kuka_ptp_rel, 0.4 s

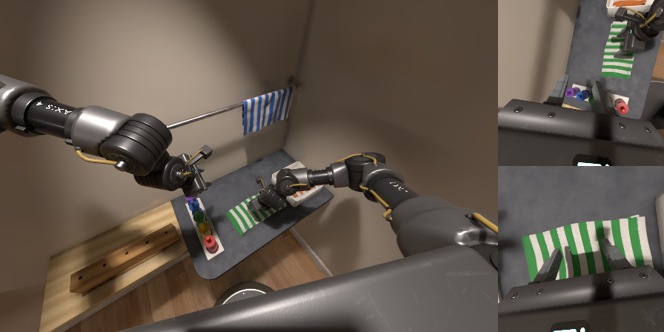R joints 60 29 -100 100 -39 -46 115, 510 -127 55, 43 18 -88, 40 -91 1, 72. L joints 109 15 -110 132 -65 -31 128, 482 64 336, 51 -26 -82, -85 -32 -42, 44. Torso joints 879. Base. Head -11 49. Camera 127 -16 772, 65 -13 -75, -20 -98 0

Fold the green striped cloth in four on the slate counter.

R: PTP_REL {A1 -1.58, A2 -0.80, A3 -2.67, A4 -3.40, A5 6.14, A6 1.02, A7 -3.61}
L: PTP_REL {A1 -0.03, A2 -0.08, A3 -0.02, A4 -0.02, A5 -0.02, A6 -0.05, A7 0.06}
L: GRIP(44.8)
